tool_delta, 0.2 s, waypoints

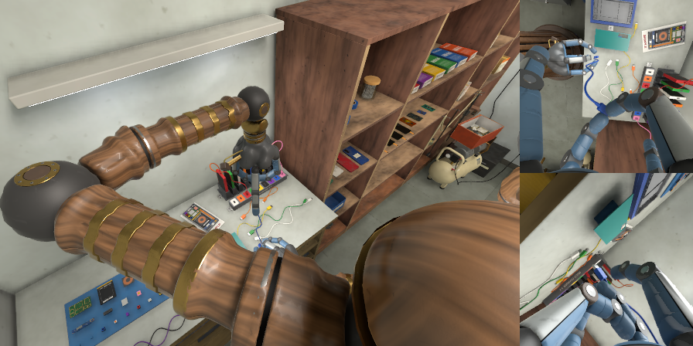R -18 922 441, -66 35 66, -26 -94 24, 0, tips 0 33 117, 23 0 178, 1 -8 151, -23 0 178. L -25 601 515, 0 100 0, -100 0 3, 2, tips 0 12 163, 119 0 176, 0 -9 160, -117 0 177. Base. Camera 1020, -2 74 67, 100 3 0

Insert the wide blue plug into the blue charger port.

R500500505500500500500t500502505i500500500m499487489r500500500 L500500500500500500498t500486487i500500500m500519485r500500500 B500500500
